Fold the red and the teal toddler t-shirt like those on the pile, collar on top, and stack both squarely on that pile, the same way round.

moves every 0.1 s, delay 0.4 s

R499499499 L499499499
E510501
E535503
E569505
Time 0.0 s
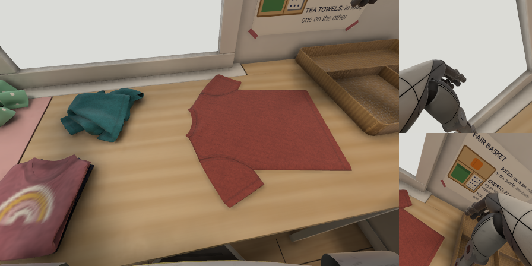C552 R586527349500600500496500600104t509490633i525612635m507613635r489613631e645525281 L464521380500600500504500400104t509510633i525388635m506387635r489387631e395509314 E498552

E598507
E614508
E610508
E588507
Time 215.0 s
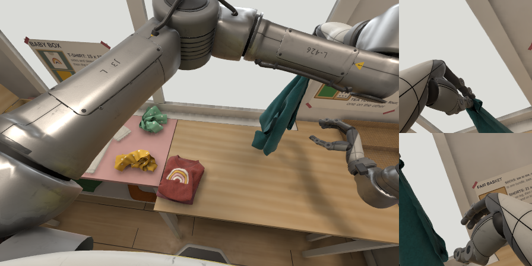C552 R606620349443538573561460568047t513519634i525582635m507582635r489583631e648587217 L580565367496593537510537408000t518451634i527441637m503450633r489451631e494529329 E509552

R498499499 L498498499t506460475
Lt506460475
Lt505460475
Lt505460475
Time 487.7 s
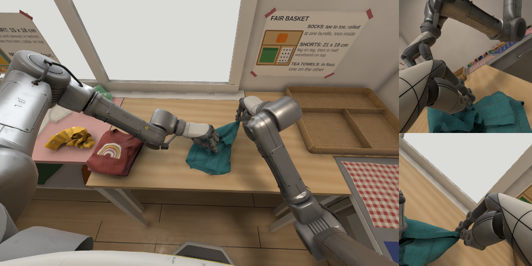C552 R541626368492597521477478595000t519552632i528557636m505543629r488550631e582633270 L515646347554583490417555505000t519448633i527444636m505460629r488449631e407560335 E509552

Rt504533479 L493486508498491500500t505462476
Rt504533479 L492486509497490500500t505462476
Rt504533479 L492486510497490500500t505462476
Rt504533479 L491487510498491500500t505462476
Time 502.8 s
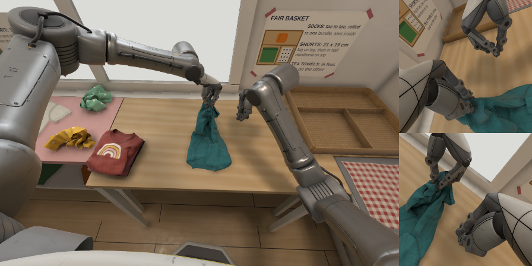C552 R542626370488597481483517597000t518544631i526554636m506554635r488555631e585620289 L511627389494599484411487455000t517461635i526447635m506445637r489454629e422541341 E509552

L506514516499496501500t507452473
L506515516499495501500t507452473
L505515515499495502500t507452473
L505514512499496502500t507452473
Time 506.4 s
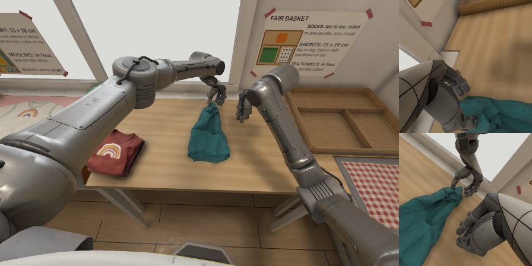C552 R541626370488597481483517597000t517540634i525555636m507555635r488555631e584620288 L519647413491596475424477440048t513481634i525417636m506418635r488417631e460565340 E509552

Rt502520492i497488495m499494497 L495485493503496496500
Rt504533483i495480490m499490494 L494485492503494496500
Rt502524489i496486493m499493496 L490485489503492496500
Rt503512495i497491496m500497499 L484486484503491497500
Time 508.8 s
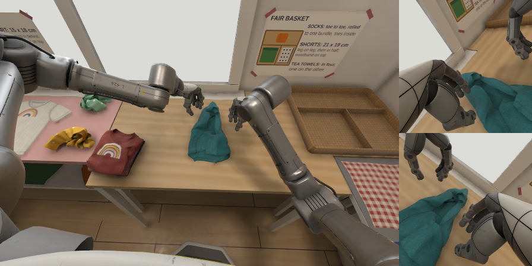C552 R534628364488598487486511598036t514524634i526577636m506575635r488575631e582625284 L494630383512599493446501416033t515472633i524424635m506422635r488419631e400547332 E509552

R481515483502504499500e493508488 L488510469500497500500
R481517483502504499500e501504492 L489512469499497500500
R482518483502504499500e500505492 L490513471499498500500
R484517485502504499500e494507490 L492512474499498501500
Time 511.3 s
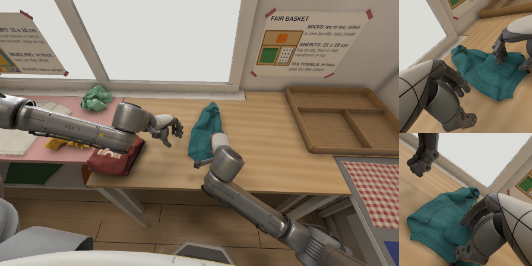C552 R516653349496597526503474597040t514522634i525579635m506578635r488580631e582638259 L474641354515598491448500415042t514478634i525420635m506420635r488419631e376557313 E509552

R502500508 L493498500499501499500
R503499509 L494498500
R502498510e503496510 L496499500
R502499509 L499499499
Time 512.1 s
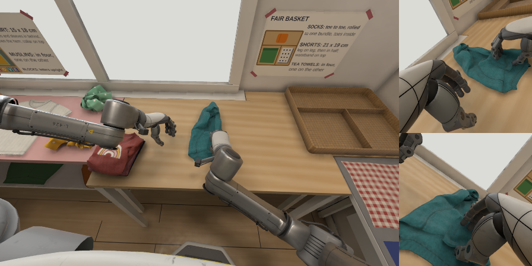C552 R516655356496595531503469595040t514522634i525579635m506578635r488580631e583637260 L468640355517598488445500417042t514478634i525420635m506420635r488419631e371552309 E509552

R502497507499500500500
R502498505499500500500
R501498503
hold
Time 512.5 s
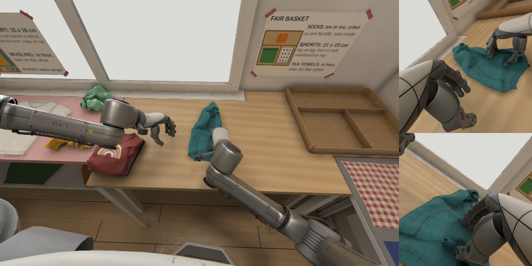C552 R517655360496596529503471596040t514522634i525579635m506578635r488580631e583636263 L467640355517598488444500417042t514478634i525420635m506420635r488419631e371552309 E509552

hold
hold
hold
hold
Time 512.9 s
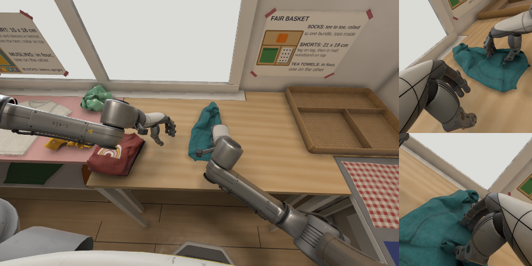C552 R517654362496596528503472596040t514522634i525579635m506578635r488580631e582635266 L467640355517598488444500417042t514478634i525420635m506420635r488419631e371552309 E509552

L502499499
Le502497503
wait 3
R501501500494500500500t500502500i500498500m500499500r500499500
R502503500489500501500t501505500i500495500m500495500r500495500
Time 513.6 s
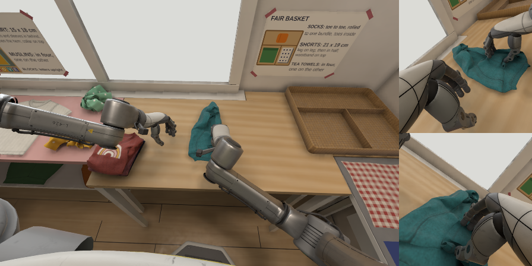C552 R517654362496596528503472596040t514522634i525579635m506578635r488580631e582635266 L468640355517598488444500417042t514478634i525420635m506420635r488419631e372551309 E509552

R502503500488500501500
R502503499489500500500t501504500i500495500m500495500r500496500e498493514
R502502499491500500500t501504500i500495500m500495500r500496500
R502500499494500500500i500495500m500495500r500496500
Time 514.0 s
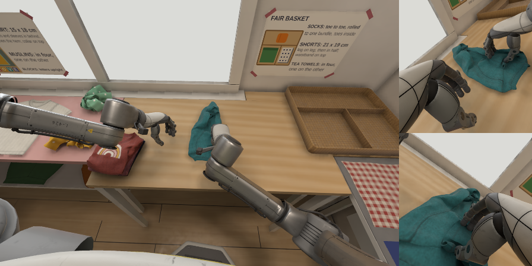C552 R517655362496597522503478598039t514523634i525578635m506578635r488579631e581635267 L468640355517598488444500417042t514478634i525420635m506420635r488419631e372551310 E509552

R501500498496500500500t501504500i500495500m500495500r500496500
R501500499497500500500t501504500i500495500m500495500r500496500
R502500500498500500500t501504500i500495500m500495500r500496500
R502500500498500501500t501504500i500494500m500495500r500496500
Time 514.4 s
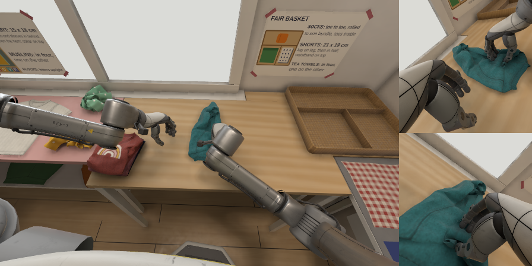C552 R518656361495600507503493600027t515529634i525572635m506571635r488573631e580632272 L468640355517598488444500417042t514478634i525420635m506420635r488419631e372551309 E509552

R502500500498500501500t501504500i500494500m500495500r500495500
R502499501t501504500i499494500m500495500r500495500
R502499500499500500500t501504500i499493499m500494499r500495500
R502500500t501505500i499493499m500494499r500495500
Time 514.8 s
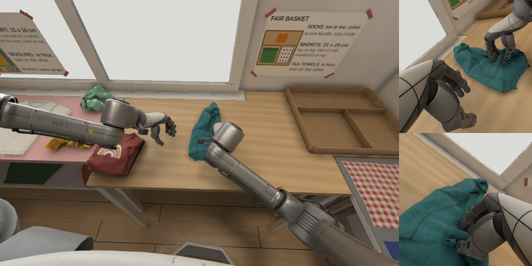C552 R518657361495600503503497600017t516533634i525566636m506566635r488568631e580632273 L468640355517598488444500417042t514478634i525420635m506420635r488419631e372551309 E509552

R502500500499500500500t501505500i500493500m500494500r500495500
Rt501507500i500494500m500495500r500495500
Rt501503499i500493498m500494499r500495500
R501500499t501506498i499495498m500497498r500494500
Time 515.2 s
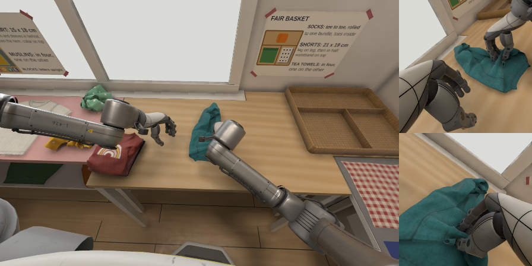C552 R519656362495600501503499600008t516536635i525560636m506560635r489562631e580631274 L468640355517598488444500417042t514478634i525420635m506420635r488419631e372551309 E509552

Rt503523492i497488495m499492496r500494500
R501500499t505540483i495482492m499488494r500496500
Rt507550474i493476487m499485492
Rt507549474
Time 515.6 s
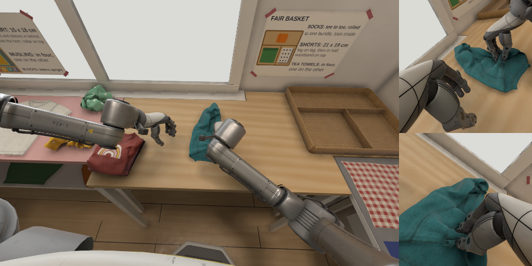C552 R519656362495600500503500600005t516534636i525554635m507557637r488556631e580631275 L468640355517598488444500417042t514478634i525420635m506420635r488419631e372551309 E509552

Rt507549474
Rt507548474
Rt507548474
Rt507548474
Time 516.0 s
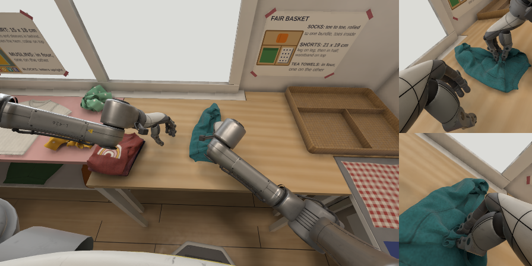C552 R519656362495600500503500600002t516536635i525553635m504556636r488552632e580631275 L468640355517598488444500417042t514478634i525420635m506420635r488419631e372551309 E509552

R501499499t507548474
R501498499t507548474
R501496499t507548474
R500493499t507548474
R499492499t507547474m503485492
R499491498t507547474
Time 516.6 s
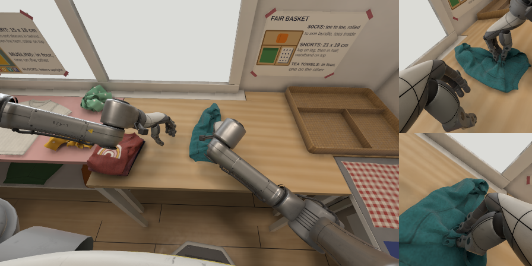C552 R519656362495600500503500600001t516537635i525554636m503556636r488551632e580631275 L468640355517598488444500417042t514478634i525420635m506420635r488419631e372551309 E509552

R498491498t507547474
R497492498t507548474
R495493499t507547474e498496507
R495493499t507548474e501494509
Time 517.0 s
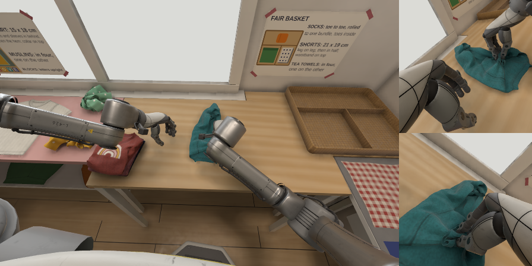C552 R518654362495600500503500600001t516538635i525554636m503556636r488551632e579631276 L468640355517598488444500417042t514478634i525420635m506420635r488419631e372551309 E509552

R495495498t507548474e503494510
R496497498t507548474e504494509
R498497499t507547474e504494508
Rt507547474
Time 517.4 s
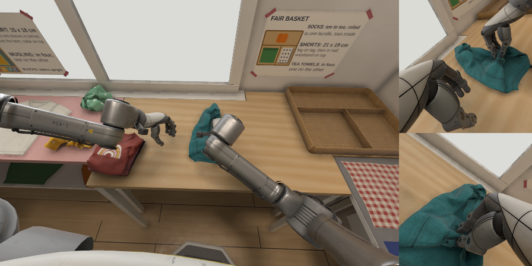C552 R516651362495600500503500600001t516538635i525554636m504556636r488551632e579630277 L468640355517598488444500417042t514478634i525420635m506420635r488419631e372551309 E509552

Rt507547474
Rt507547474
Rt507547474
R501498499t507547474
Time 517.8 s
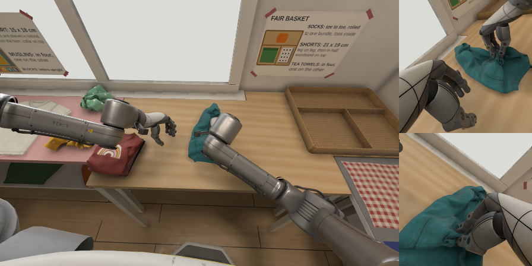C552 R515650361495600500503500600001t516538635i525554636m504556636r488551632e580627280 L468640355517598488444500417042t514478634i525420635m506420635r488419631e372551309 E509552

R500496498t507547474
R500493498t507547474
R499491498t507547474
R498491498t507547474
R497493498500500499500t507547474
R495496498t507547474
R493499498500501498500t507547474e495495508
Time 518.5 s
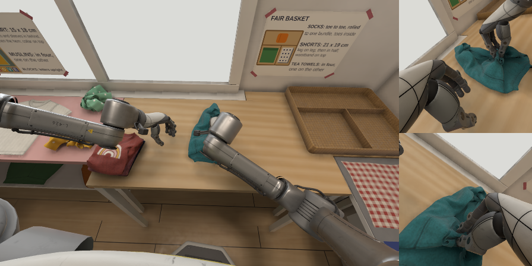C552 R515648361495600500503500600001t516538635i525554636m504556636r488551632e580627281 L468640355517598488444500417042t514478634i525420635m506420635r488419631e372551309 E509552

R491501498500502497500t507547474e496493511
R490502499500502497500t507547474e495493512
R490502499500502498500t507547474e494494510
R492503498500501498500t507547474
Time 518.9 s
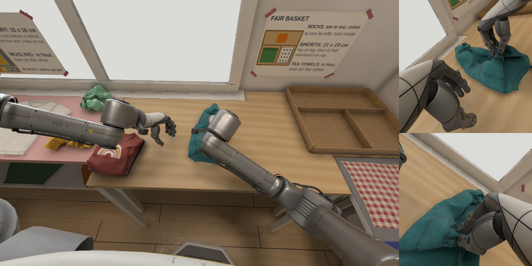C552 R513646361495600500503500600001t516538635i525554636m504556636r488551632e579627282 L468640355517598488444500417042t514478634i525420635m506420635r488419631e372551309 E509552

R494504497t507547474
R494506497500501499500t507547474
R495507497500501499500t507547474
R496508498500501499500t507547474
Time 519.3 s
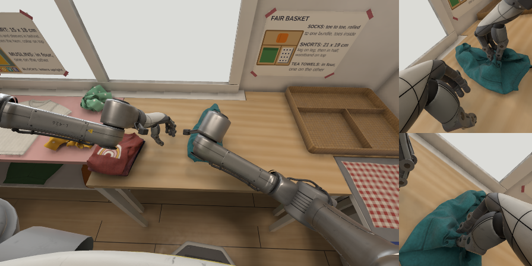C552 R509647361500600500507500600001t516538635i525554636m504556636r488551632e577624286 L468640355517598488444500417042t514478634i525420635m506420635r488419631e372551309 E509552

R498508498500501499500t507547474
R498506498500500499500t507547474
R499503498t507547474
Rt507547474
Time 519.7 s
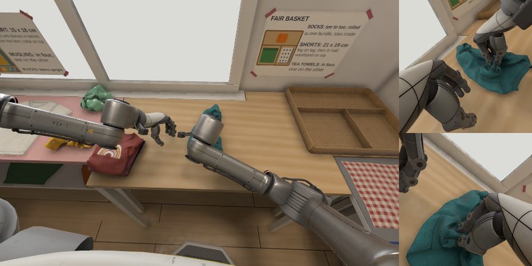C552 R506650360502600500508500600001t516538635i525554636m504556636r488551632e574624286 L468640355517598488444500417042t514478634i525420635m506420635r488419631e372551309 E509552

Rt507547474
R501500499t507547474
Rt507547474
Rt507547474
